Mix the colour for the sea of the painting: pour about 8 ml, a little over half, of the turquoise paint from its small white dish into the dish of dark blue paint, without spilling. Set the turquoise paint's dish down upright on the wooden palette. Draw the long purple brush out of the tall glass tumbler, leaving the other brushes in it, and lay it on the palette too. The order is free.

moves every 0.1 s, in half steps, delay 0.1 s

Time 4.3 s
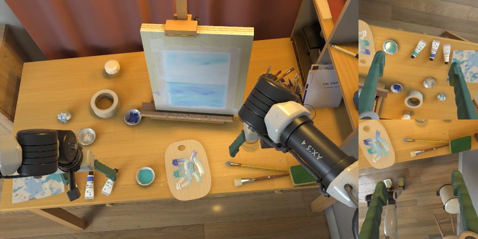C564 R534723333500600500600500506124e564627267 L414740320500600500400500494124e352633291

hold
L502502500502496498500
L504508501503490495495
L509518505507478491500
L513526508510466486494
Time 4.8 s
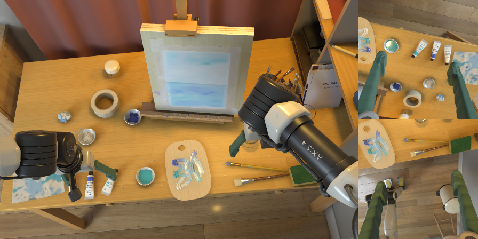C564 R535723333500600500600500506124e564627267 L415741321502600502401502488119e351634292

L518538510513452480500
L522546513516440471494
L524554515515432465500
L527554516514428461495
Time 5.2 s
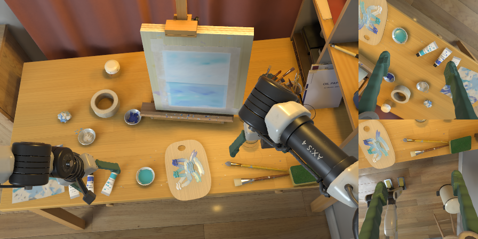C564 R535723333500600500600500506124e564627267 L419750323515598515414521454107e343642295

L529554516512428456500e461570520
L528554514509432452500e460574518
L526556514505434449500
L527556516502436445500
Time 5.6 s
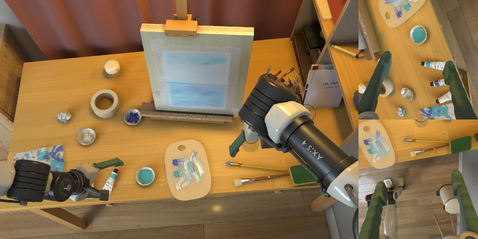C564 R535723333500600500600500506124e564627267 L425762326533588535458546422102e334657300

L526556514498440444500
L526554514495442440500
L524548513495450442500e445638484
L518542511494460448500e448626473
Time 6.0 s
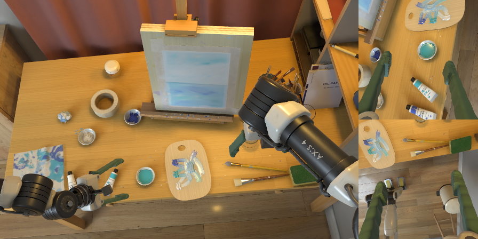C564 R535723333500600500600500506124e564627267 L431773329547572551517549415102e326682302

L516536512495468454500
L518534510496470456500
L518534510494474456500
L516532510493476454500
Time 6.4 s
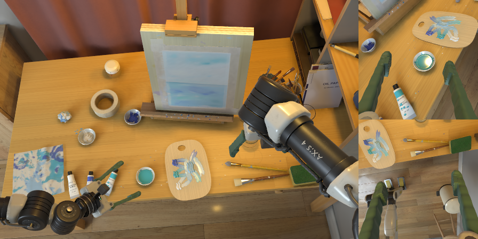C564 R534723333500600500600500506124e564627267 L435781331555558560552534421102e317707296

L516532512493476454500
L514532510493478454500e508592460
L513526508496482460500e513576466
L509518507498488472500
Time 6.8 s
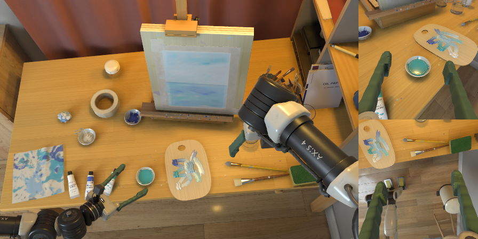C564 R534723333500600500600500506124e564627267 L438788333560544567571508430102e316727288

L507510503499492482500
hold
hold
hold
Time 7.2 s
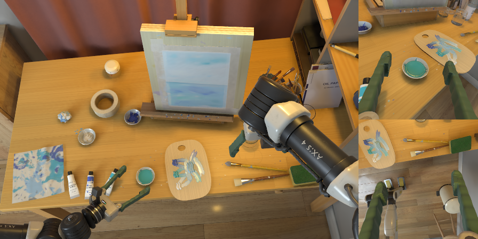C564 R534723333500600500600500506124e564627267 L439790334561538570575500434102e317736284

hold
L505506503500500500496
L507514509500500500492
L513524516
L517534522500500500496
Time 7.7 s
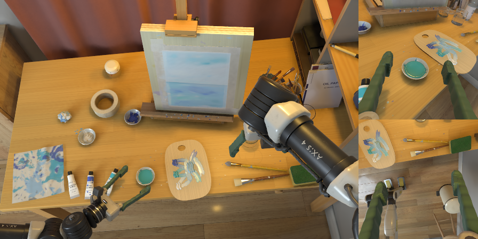C564 R534723333500600500600500506124e564627267 L440791335561537570575500434094e319736284

L522540523
L522540523
L517532520
L512524514
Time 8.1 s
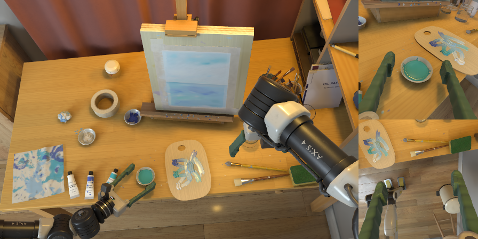C564 R534723333500600500600500506124e564627267 L444799340561537570575500434090e325740284

L507516509
L503508504500500500497
L500502502
hold
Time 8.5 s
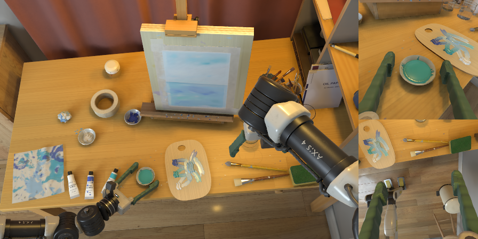C564 R535723333500600500600500506124e564627267 L446803342561537570575500434090e327742284

hold
L500500500500500500472
hold
hold
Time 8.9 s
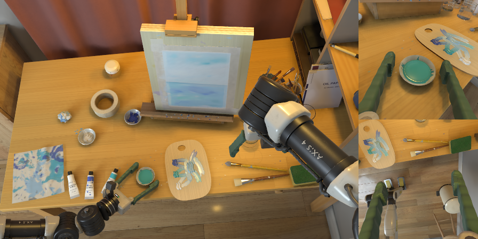C564 R535723333500600500600500506124e564627267 L446803342561537570575500434085e327742284

hold
hold
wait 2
L500496500e501492508
L500490500
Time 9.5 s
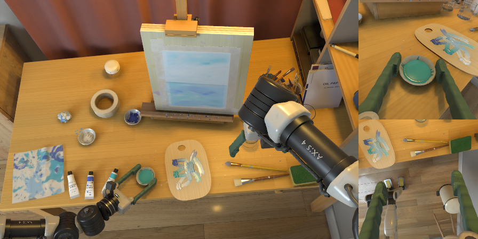C564 R534723333500600500600500506124e564627267 L446803342561537570575500434066e327742284

L500480502
L497474505
L494472515498500502500
L490476528
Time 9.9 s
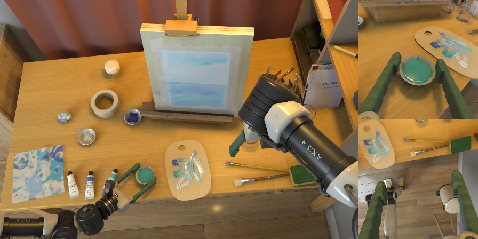C564 R535723333500600500600500506124e564627267 L445799342561537570575500434066e327739286

L486484541496500503500
L481492551496500503500
L478496558497502505500
L475498560497500505500
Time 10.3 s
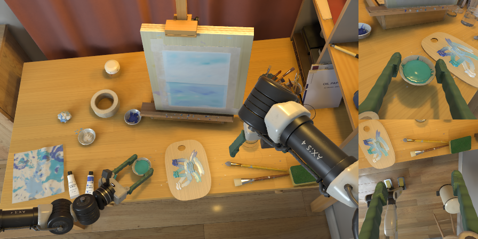C564 R534723333500600500600500506124e564627267 L443796350561540569575500434066e324734288

L475498560495500505500
L477500560495500505500e502470516
L477500562495500505500e507470517
L477498562e508476515
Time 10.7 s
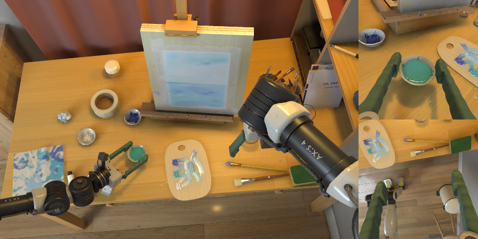C564 R534723333500600500600500506124e564627267 L437795363560544567575500434066e323728291

L477500560496500503500
L477498560495500505500
L477500560495500505500
L477498562497500505500
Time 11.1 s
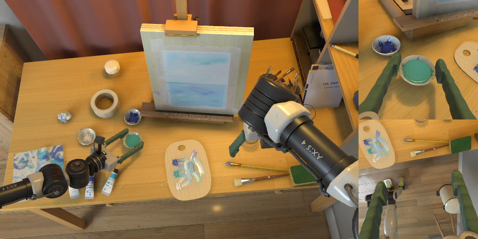C564 R534723333500600500600500506124e564627267 L432795376559547566575500434066e325724294

L477498560497500505500
L476500558495498505500
L481500551
L484498543498500502500
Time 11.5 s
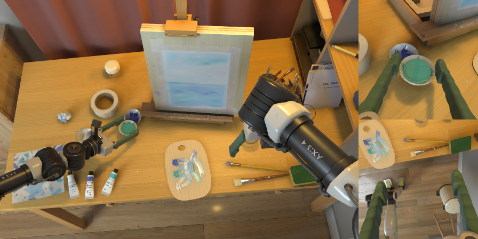C564 R534723333500600500600500506124e564627267 L427795389557551564575500434066e329721297

L488498530498500502500
L492500517
L497500509
hold
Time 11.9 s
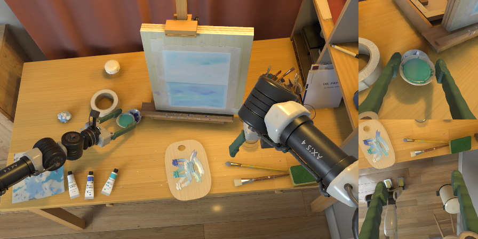C564 R534723333500600500600500506124e564627267 L425795396556553563575500434066e333720298

hold
hold
hold
hold
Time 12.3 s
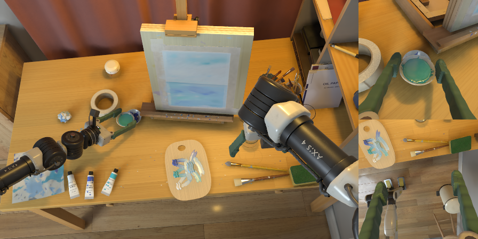C564 R534723333500600500600500506124e564627267 L425795397556553564575500434066e333720299

hold
hold
hold
L500500500498500502500
